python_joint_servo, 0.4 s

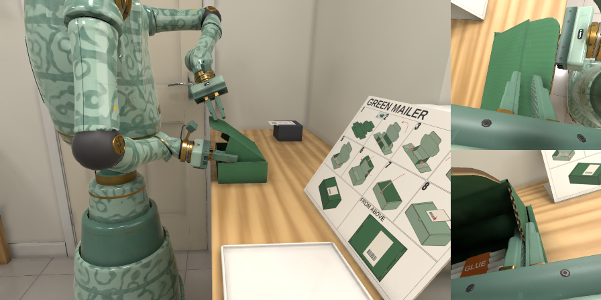R joints 2 27 -67 105 -49 -89 128, 358 -132 77, 97 -15 -17, -16 -99 -6, 2. L joints 103 18 -127 129 45 -47 50, 333 -26 182, 24 -53 -82, -93 13 -35, 16. Torso joints 383. Base. Camera 188 -922 346, 17 94 -29, 98 -18 0
right.servo_j([0.033, 0.464, -1.165, 1.838, -0.855, -1.561, 2.238])
right.gripper.move(0.002)
left.servo_j([1.802, 0.313, -2.217, 2.256, 0.778, -0.827, 0.865])
left.gripper.move(0.016)
torso.move(0.383)
base.move(0.000, 0.000, 0.000)

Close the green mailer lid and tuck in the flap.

right.servo_j([0.033, 0.464, -1.159, 1.842, -0.828, -1.552, 2.222])
right.gripper.move(0.000)
left.servo_j([1.541, 0.335, -2.224, 2.242, 0.451, -1.112, 0.967])
left.gripper.move(0.017)
